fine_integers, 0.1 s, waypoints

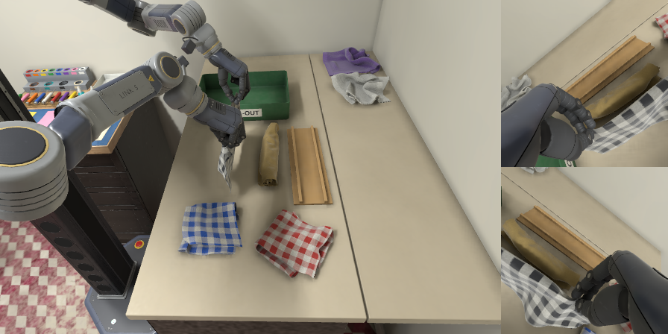R 492 -48 162, -5 11 -99, 99 11 -4, 0, tips 13 41 124, 24 50 126, 6 54 125, -10 43 56, -22 42 51. L 493 146 162, -5 -11 -99, -99 13 4, 0, tips 16 -44 122, 23 -56 125, 6 -54 123, -10 -43 56, -22 -42 51. Base. Camera 602 -631 641, -8 71 -70, 100 4 -7
49164,-4766,16248,-20233,-22560,-734,0,1310,4091,12388,2425,5032,12555,584,5370,12457,-987,4252,5575,-2192,4171,5065,49272,14560,16248,19996,-22768,679,0,1604,-4390,12195,2342,-5587,12494,623,-5444,12348,-1012,-4290,5598,-2203,-4197,5095,0,0,0

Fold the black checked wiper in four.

46660,-4780,16205,-19963,-22486,-389,0,1681,5726,11701,2149,4232,12222,545,4692,12115,-1007,4207,5620,-2147,4150,5081,46687,14626,16186,19656,-22808,295,0,1643,-5370,11794,2245,-5003,12259,595,-5048,12161,-971,-4206,5573,-2133,-4099,5159,2,30,0
